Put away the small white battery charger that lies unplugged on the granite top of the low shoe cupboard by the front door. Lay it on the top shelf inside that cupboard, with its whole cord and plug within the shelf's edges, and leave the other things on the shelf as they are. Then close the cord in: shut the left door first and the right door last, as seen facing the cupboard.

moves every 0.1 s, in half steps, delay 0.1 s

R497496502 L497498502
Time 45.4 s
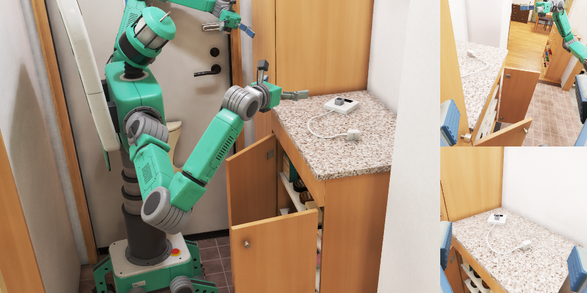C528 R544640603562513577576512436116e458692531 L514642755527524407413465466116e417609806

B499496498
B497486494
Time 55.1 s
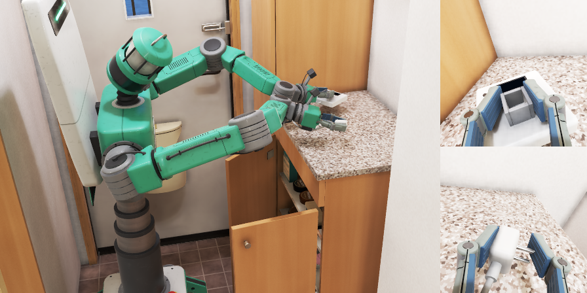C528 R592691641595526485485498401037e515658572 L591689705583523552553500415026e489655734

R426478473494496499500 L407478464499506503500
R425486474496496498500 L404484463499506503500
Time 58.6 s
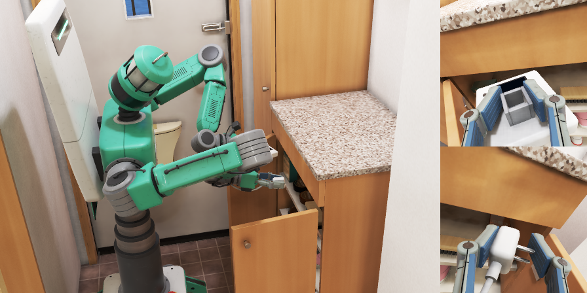C528 R541734624598521497500486401037e515671565 L527729680590530533534502406026e488661729

R499534498e499540498 L499534498e498540501
R497528499e498536497 L497528499e496536505
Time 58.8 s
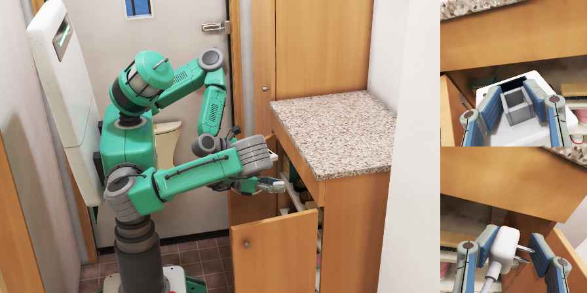C528 R542738624598521497500486401037e515675565 L527733680590530533534502406026e487665729

R497514499e498522497 L497514499e496522505
Re499508498
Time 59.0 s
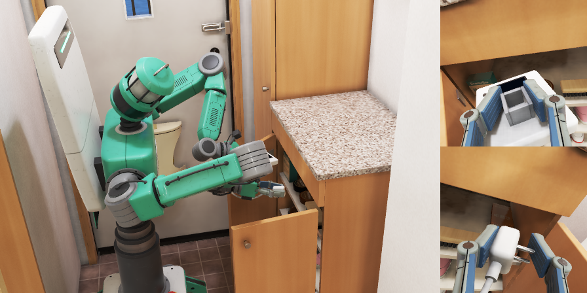C528 R542741624598521497500486401037e515679565 L527736680590530533534502406026e487669729

hold
hold
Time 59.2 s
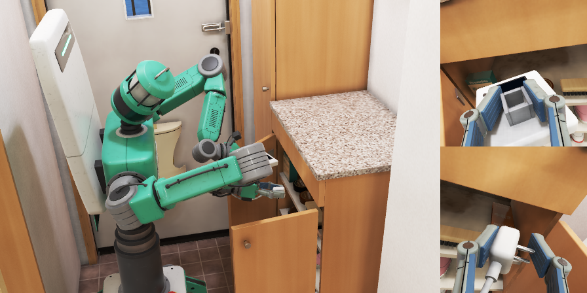C528 R542742624598521497500486401037e514679564 L527737680590530533534502406026e487670729

hold
R502500499499500498500 L500500500
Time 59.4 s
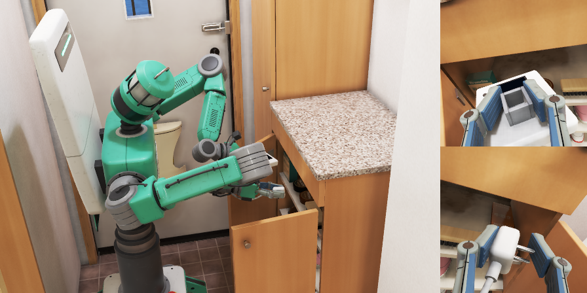C528 R542743624598521497500486401037e514679564 L527737680590530533534502406026e487670729

R517514501495496496500 L513512502505494497500
R535530504491494494500 L526528505509488492500
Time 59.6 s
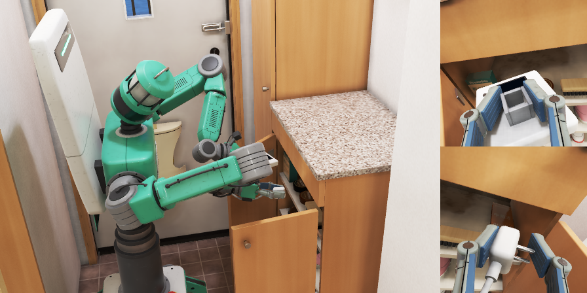C528 R542743624598520497500485401037e514680565 L527738681590530533534502406026e487670729

R547540504490492495500 L535538504511488491500e525520442
R551542506489490493500 L538540505511488491500e523514439
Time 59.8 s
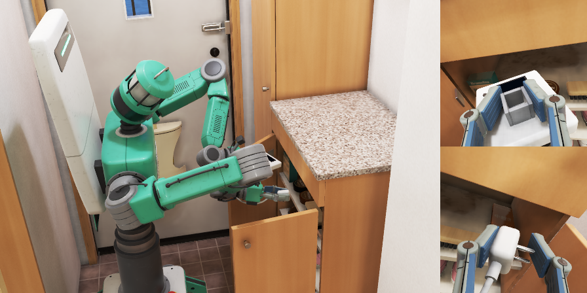C528 R547748625598517499502481402037e515681566 L531742681589525539539504408026e489674726

R552540503489490493500 L537534503510488494500e520528450
R552538503487492494500 L538536505508488495500
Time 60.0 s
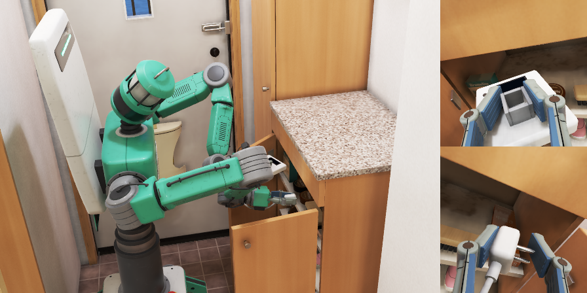C528 R553752625599515502505477403037e515684567 L535747682587521544544507410026e492675719

R553536502485492495500 L540534503508490495500
R553534502486492497500 L540530503508492495500
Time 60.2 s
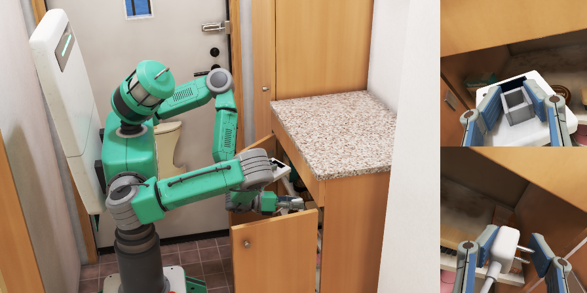C528 R559757626599513504507472404037e516686568 L540751682586517549548509413026e494679715

R557532500485494498500 L539526502507492496500
R558530499482494497500 L540526503505494497500
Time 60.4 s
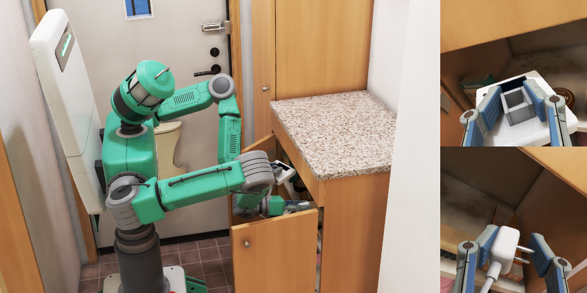C528 R565761626599512506509466406037e516689569 L545755682584514552551511415026e495683712

R558526499483494499500 L542524502505496497500
R559524501484496501500 L542520502505496497500
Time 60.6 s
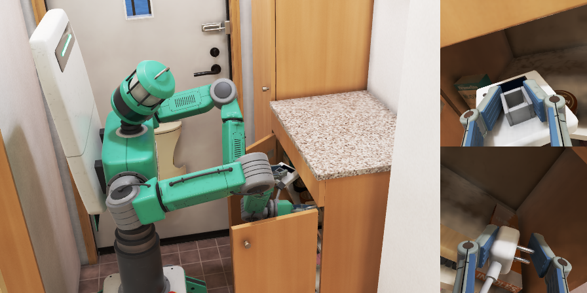C528 R572765626599511507511460409037e517691570 L550758683583512554553511416026e497687710

R560520505484498501500 L543518504
R560516510485500502500e499518524 L545520508504498495500
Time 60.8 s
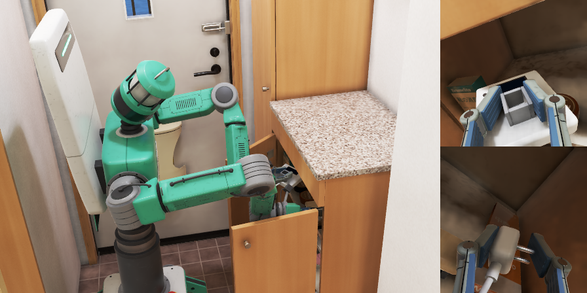C528 R579768626599512507512454412037e517693571 L555761683582510556555512417026e497690708

R560508517492504505500 L546520516506498494500
R556500526497510507500 L545520524507500493500
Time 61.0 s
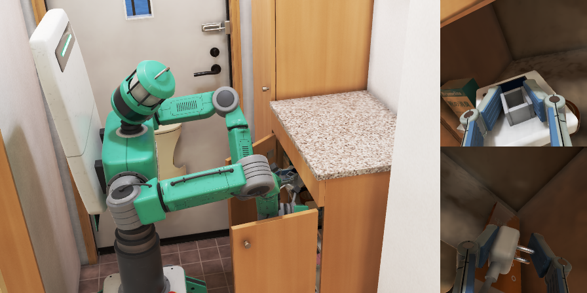C528 R586769627599513506512450414037e517695573 L560763684582508557556513418026e498694706

R550490535504516510500 L544518529506500491500
R544480541511520510500 L543514535507500489500
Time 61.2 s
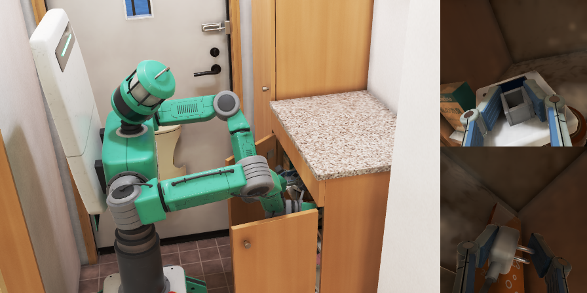C528 R593770630599516502510450414037e516697576 L565766687582504557557513419026e499697706

R538474538518520503500 L544506541507502489500
R530472529524518497500 L545498545506504491500e501520506
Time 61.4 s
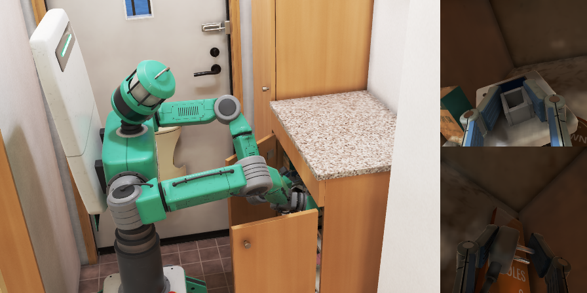C528 R598768634598519495504455411037e516699580 L570768690582499558557513419026e499701705

R523470518527514490500 L546490547506504494500e501512509
R518468510528508485500 L545484545504504495500e500508514
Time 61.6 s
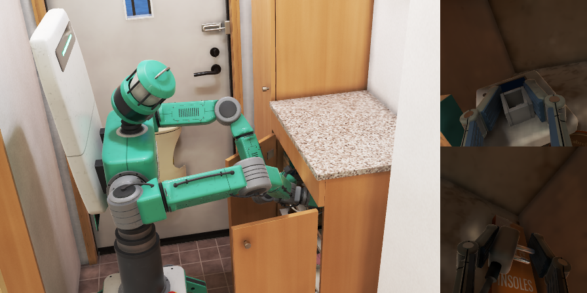C528 R601765637598518490497463407037e515702584 L576768696582495556557513419026e499703706

R515470505528504480500 L545480545503504493500e500508514
R516468499528502478500 L546476544501504494500
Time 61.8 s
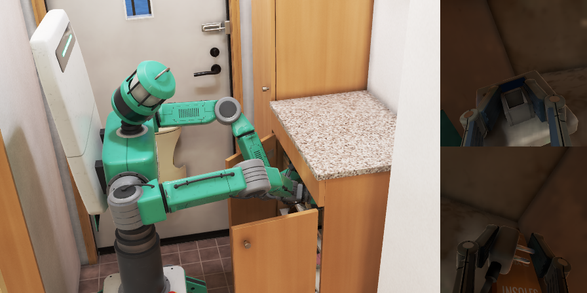C528 R603762638599512489493474404037e515704585 L581767700583493555556513418026e499703708

R516472495527498476500 L548478539502506496500
R519478493524496478500 L550480535502506496500
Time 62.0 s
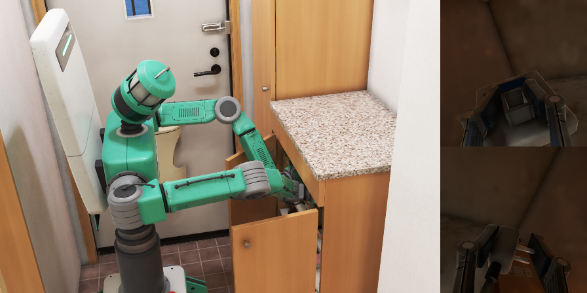C528 R605759638599505490491485402037e515706585 L587764705584491554555512417026e499703709

R527486490517494482500 L554484523500506496500
R535494488510492486500 L560488512498506497500
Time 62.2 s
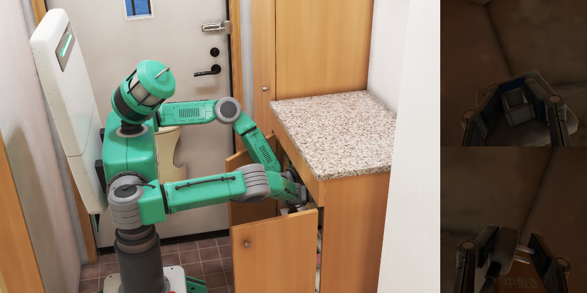C528 R608757638600498492492493401037e515708585 L593763708585489552553512416026e499704711

R541508486499492491500 L558494495495508496500
R543520490491492496500 L554504481492508498500
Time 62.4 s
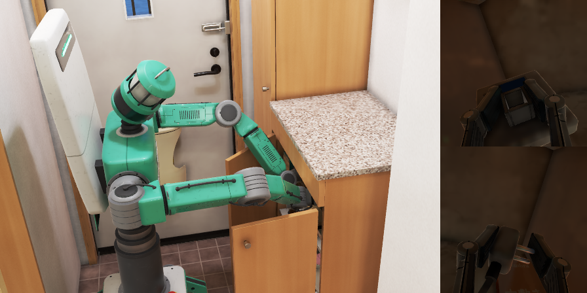C528 R612758636600493494494496400037e515711584 L600762709585489551552510415026e499707710

R536530497487490506500 L546514476491508501500
R526534500485488514500 L538520478490508506500
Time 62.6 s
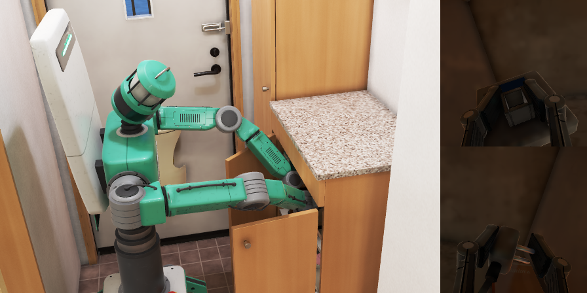C528 R617761635600493498497492400037e514716586 L606764707587490549550507413026e499712707

R519536507486488518500 L529524482487508510500
R512536511488488519500 L520526487489506512500
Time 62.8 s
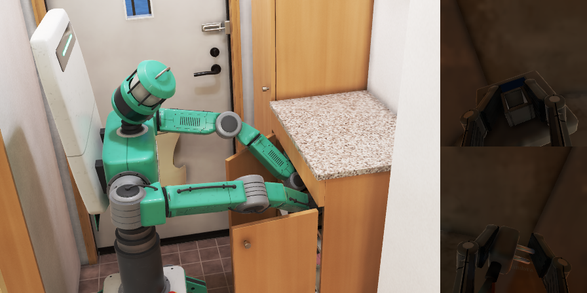C528 R620765636600499502502486401037e514718586 L610767705588495547547504412026e498717704

R504532514491488520500 L515528490490506514500
R501530513493488519500 L510526494490506514500
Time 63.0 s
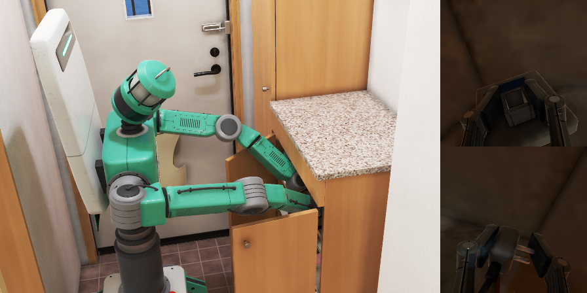C528 R622770637600506506507483402037e513720586 L612771704589501545545503411026e498719703

R498526513494490518500 L507522496491504512500
R498524513494492518500 L505522497493504511500
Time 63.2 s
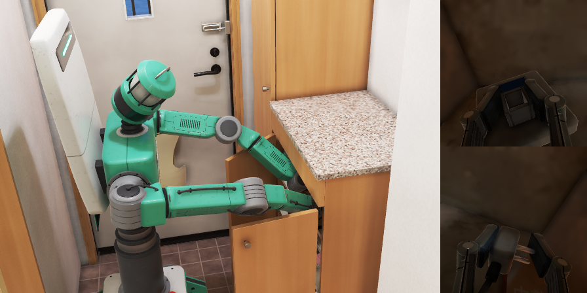C528 R622773639599513510513481403037e513721586 L614774703590507543543502410026e498721703

R497522511495492515500 L503518498493504511500
R495520510495492515500 L502514499493504511500
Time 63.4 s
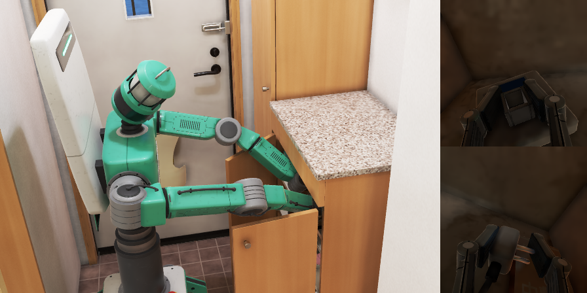C528 R623776641597520513517480403037e513722587 L615777703590512542542501409026e498723702

R494516509494492513500 L502512499494502509500
R495514508496494512500 L501514497494502509500
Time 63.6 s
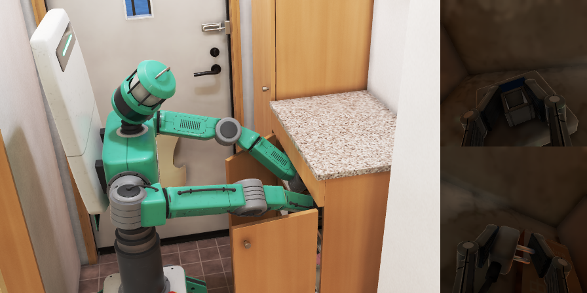C528 R622779642595525515521479404037e512723587 L615779703590517540541501409026e498723703

R495514508497494511500 L499512498495502508500
R494510506498494508500 L498508501497502507500
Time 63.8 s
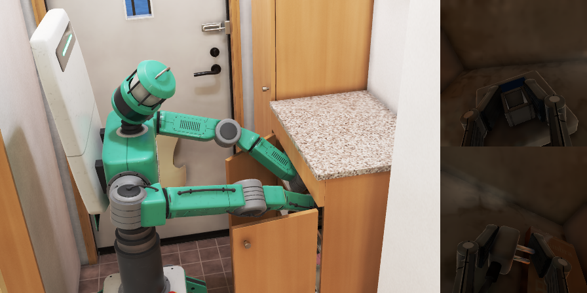C528 R623781643594530517524479405037e512723588 L616781702589521539540500408026e497724702

R495502503499496506500
hold
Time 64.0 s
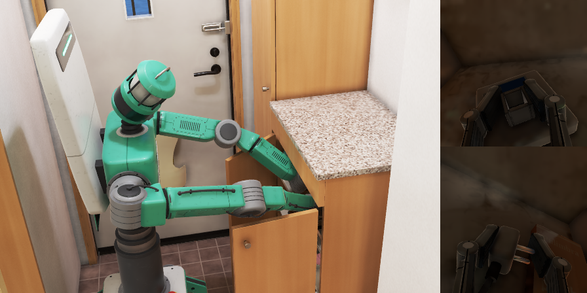C528 R622783644593533519527479406037e512724589 L616782703589523539540500408026e497725702

R494496499 L494498499
hold
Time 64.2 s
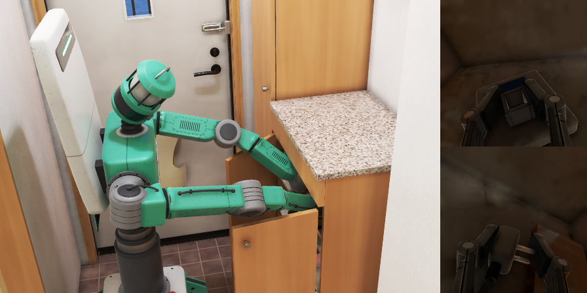C528 R623783644592533519527479406037e511725589 L616782703589523539540500408026e497725702

hold
hold
R494494494
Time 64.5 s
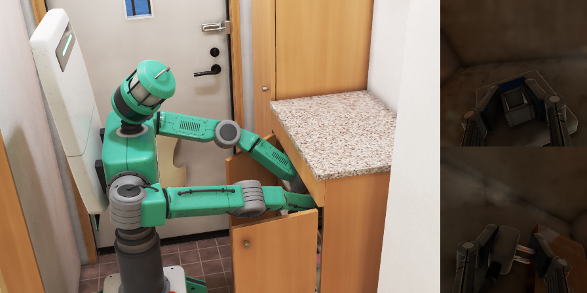C528 R622783644592533519527479406037e511725589 L616782703589523539540500408026e497725702

R492494495
hold
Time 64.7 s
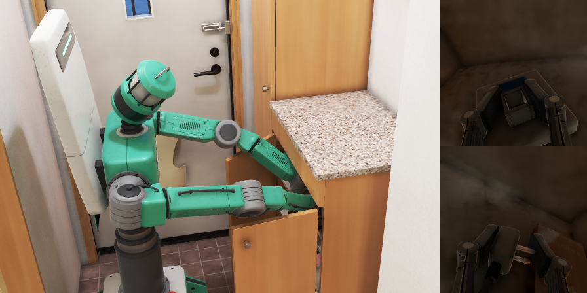C528 R622783644592533519527479406037e512724589 L616782703589523539540500408026e497725702

hold
hold
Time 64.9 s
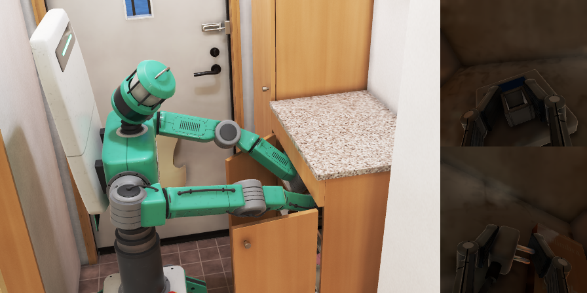C528 R622783644592533519527479406037e512724588 L616782703589523539540500408026e497725702

R495496496500500500523 L494496499499500503520
hold
hold
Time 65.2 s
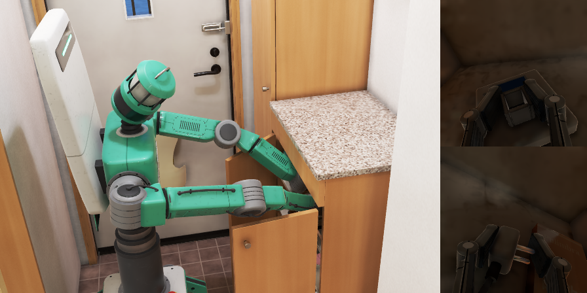C528 R622783644592533519527479406037e512724588 L616782703589523539540500408026e497725702

hold
R496496498
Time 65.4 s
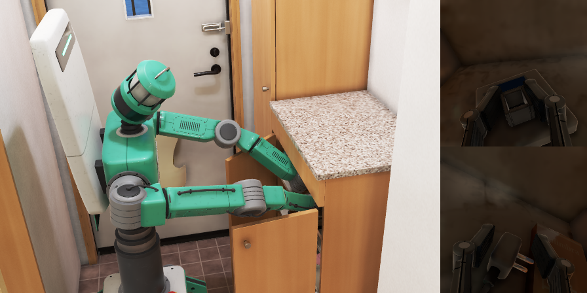C528 R622783644592533519527479406057e512723588 L616782702589524539540500408032e497725702

hold
R494488499502502496500 L491486496502500496500
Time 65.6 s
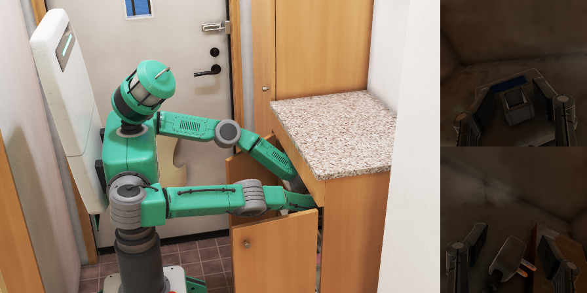C528 R622783644592533519527479406060e512723588 L616782702589524539540500408046e497725702

R493476500505506490500 L482472490505498492500
R493464500509510485500 L471458483507496489500
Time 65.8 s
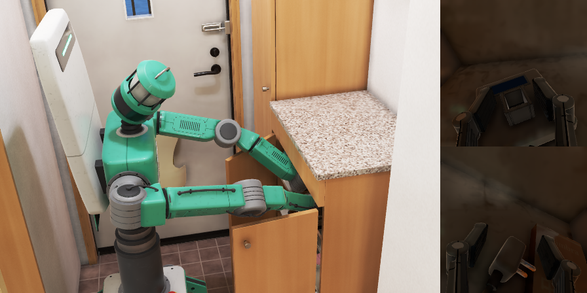C528 R622782644593532519526479406060e512723588 L615782702589523539540500408046e497724703

R491458501513512483500 L461450479508494486500
R486454500516512481500 L456448478508492483500
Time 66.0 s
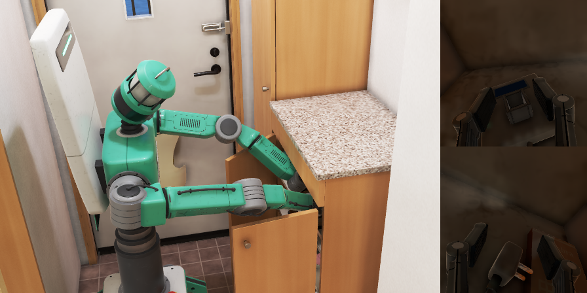C528 R621779644595527516522481404060e512722588 L613778700590519540541500409046e498719704

R478450499518512479500 L447446476511492484500
R461456494518510487500 L436458474511494488500e505460492
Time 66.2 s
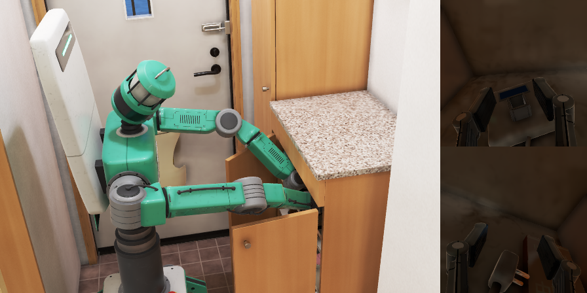C528 R621776644597521514517484403060e512721588 L609774699590514542543500410046e499714705

R437466490518508498500e515444467 L424478477508496495500
R421484486514502508500e516438462 L420502477507498503500
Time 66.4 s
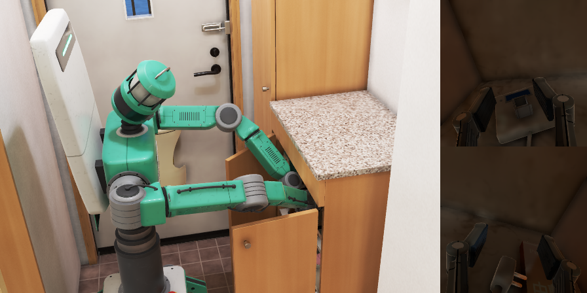C528 R617770644599513510512491401060e514717586 L601768695589506545545502411046e499708705

R414504483509498511500 L424516479506500510500
R413524481505498508500 L427526477504500514500
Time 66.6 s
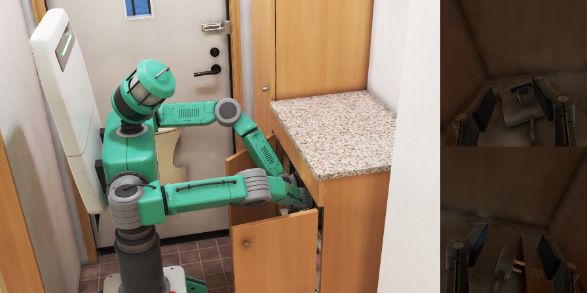C528 R608768643598514510511497401060e516709581 L593768693589505546546504411046e499703706

R417532483500498504500 L429526476502502515500
R415528485498496501497 L429518476501502516497
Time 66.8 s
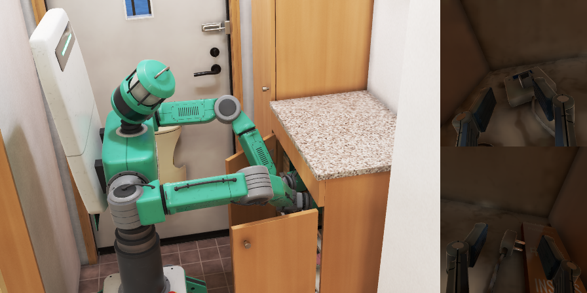C528 R599770641598517511512500401060e517705577 L585771691589509545545508411046e499701707

R411512485498496501500 L427504477498502515500
R411492485499498503495 L425486478494502513495
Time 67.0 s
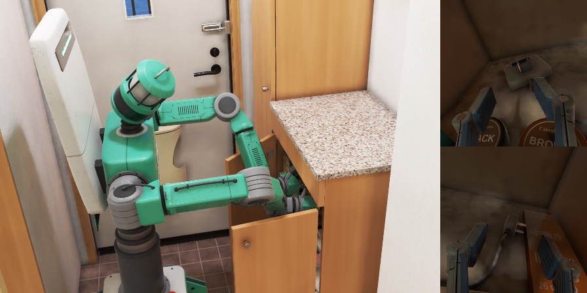C528 R590773640598518513513500401060e517705574 L577773688589514544543511410046e499699708

R414474487499498503500e500464488 L426470480491500512500
R417464488498500504495 L428458483490500511500e488446519
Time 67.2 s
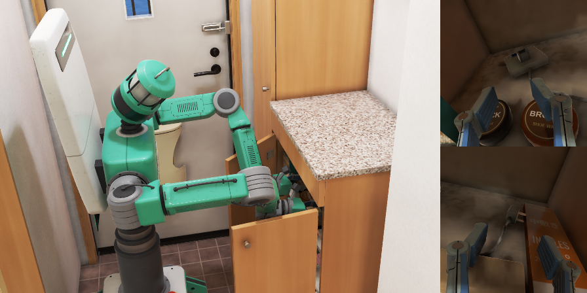C528 R580773638597518514514500401057e518702572 L569772686588520543541511410041e498695710

R421456490498500504500 L430452489489502509500
R423450494499502506500 L430448494489502505496
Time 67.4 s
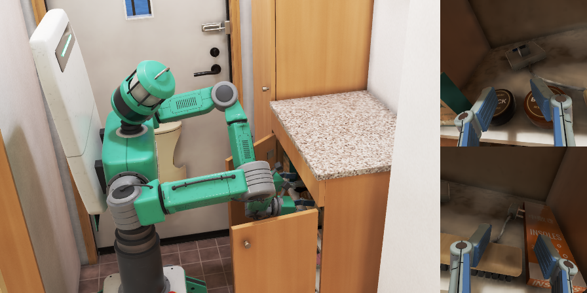C528 R571769637597520514515500401053e517697571 L561768684587525542541510409041e497688712

R425448497500502507500 L431450498489504502500
R431448498498504508497 L434452501491504501500
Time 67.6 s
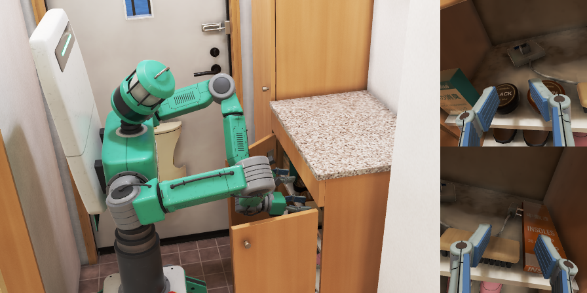C528 R562764636597522514515500401053e517692569 L554763684587529540539507408037e495682716

R443456500497504507500 L446460503493504500500
R462470500 L464472503494504499500
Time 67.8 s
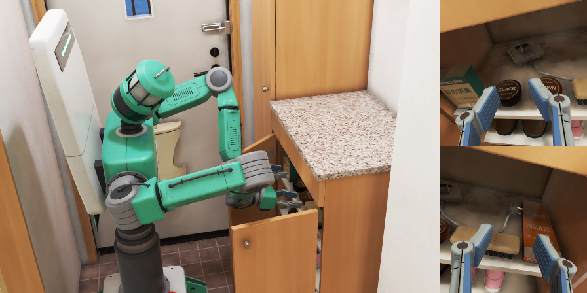C528 R557760636596524514514500401050e516687568 L548759684588530537538505407037e493678719

L485486502
hold
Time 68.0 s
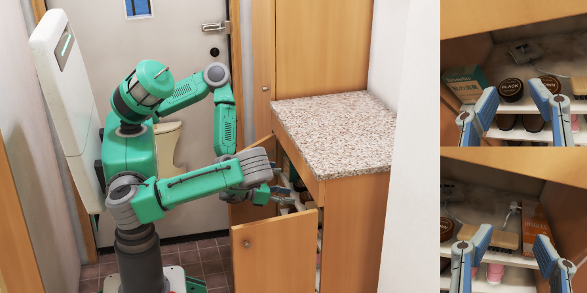C528 R550755636596526512513500401049e516685569 L542755684589531535536502407037e491675722

hold
R497498499
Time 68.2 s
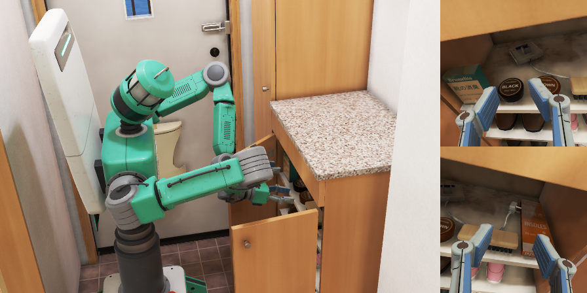C528 R550755636596526512513500401049e515685569 L542754684589531534536501407037e491675722

hold
R499498498501500502500
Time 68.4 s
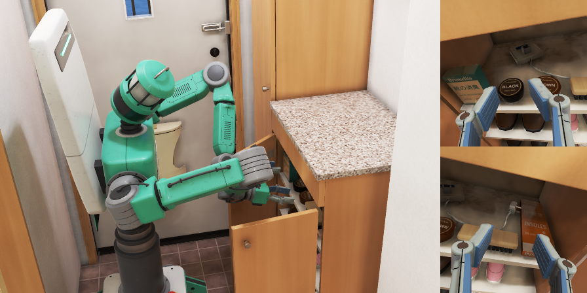C528 R550755636596526512513499401050e515685569 L542754684589531535536501407037e491675722

R501498502 L499498498
hold
